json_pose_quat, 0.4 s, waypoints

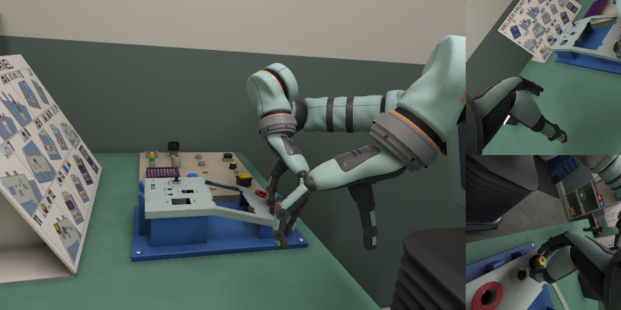R 494 -68 49, 25 3 -97, -48 87 -10, 32, tips 13 18 105, 20 62 105, 5 62 105. L 503 133 103, 0 0 -100, -99 15 0, 81, tips 13 10 103, 17 -88 105, 3 -88 105. Base. Camera 661 447 294, -15 -94 -29, -99 13 7
{"right": {"position": [0.494, -0.068, 0.049], "rotation": [0.127, -0.253, 0.959, -0.018], "gripper": 0.032, "thumb": [0.013, 0.018, 0.105], "index": [0.020, 0.062, 0.105], "middle": [0.005, 0.062, 0.105]}, "left": {"position": [0.503, 0.133, 0.103], "rotation": [0.000, 0.652, -0.758, 0.002], "gripper": 0.081, "thumb": [0.013, 0.010, 0.103], "index": [0.017, -0.088, 0.105], "middle": [0.003, -0.088, 0.105]}, "base": [0.000, 0.000, 0.000]}

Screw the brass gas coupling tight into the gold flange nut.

{"right": {"position": [0.495, -0.067, 0.048], "rotation": [0.108, -0.564, 0.817, -0.060], "thumb": [0.013, 0.016, 0.105]}}
